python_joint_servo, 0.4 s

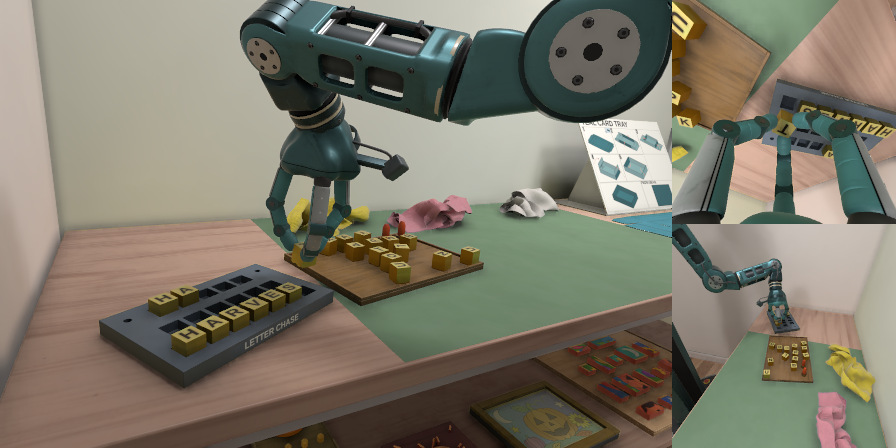R joints -19 17 85 -39 -109 -73, 476 63 82, 14 2 -99, 11 99 4, 21, tips 0 -17 152, 18 10 152, -16 9 153. Torso joints 777. Camera 109 419 248, 64 -72 -26, -73 -68 6
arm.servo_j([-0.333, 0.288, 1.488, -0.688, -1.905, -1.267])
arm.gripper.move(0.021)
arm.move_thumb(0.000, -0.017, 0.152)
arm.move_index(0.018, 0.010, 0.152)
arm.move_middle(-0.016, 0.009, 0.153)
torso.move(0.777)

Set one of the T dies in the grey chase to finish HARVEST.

arm.servo_j([-0.343, 0.328, 1.385, -0.703, -1.829, -1.456])
arm.gripper.move(0.006)
arm.move_thumb(0.000, -0.013, 0.150)
arm.move_index(0.004, 0.005, 0.145)
arm.move_middle(-0.002, 0.006, 0.147)
